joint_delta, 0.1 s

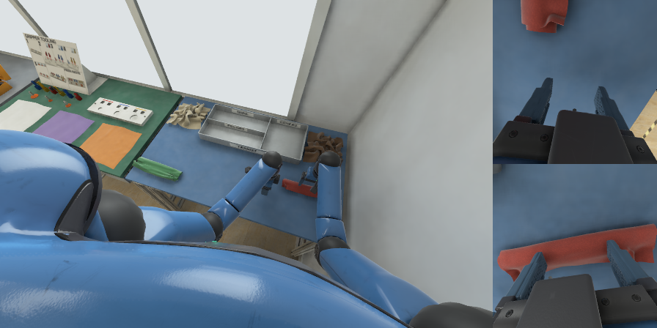R joints -6 16 80 0 -96 7, 533 -169 44, 1 0 -100, -2 -100 0, 94. L joints -25 11 88 0 -99 -66, 466 34 51, 0 0 -100, -100 2 0, 66. Torso joints 766. Base. Camera 95 20 856, 49 15 -86, 29 -96 0

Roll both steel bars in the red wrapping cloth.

R498474531500494502500 L500501498500501500500 B500500500
